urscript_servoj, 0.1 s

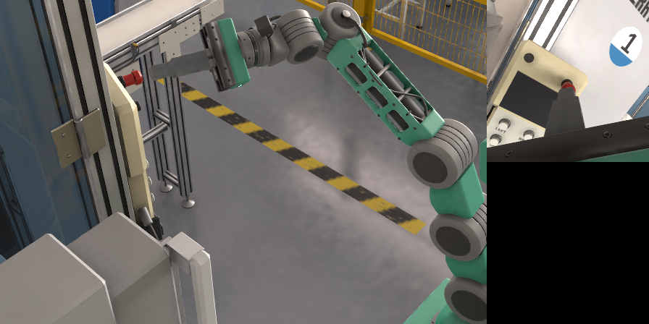R joints -6 24 -11 49 -65 9 160, 544 358 1651, 35 94 6, 65 -28 71, 0. Torso joints 575. Camera -256 946 2344, 53 -51 -68, -72 -70 -4
servoj([-0.1093, 0.4105, -0.1844, 0.8551, -1.1310, 0.1608, 2.7942])
rq_move(255)
set_torso([0.575])

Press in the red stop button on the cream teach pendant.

servoj([-0.1176, 0.4367, -0.1892, 0.8227, -1.1251, 0.1692, 2.8026])
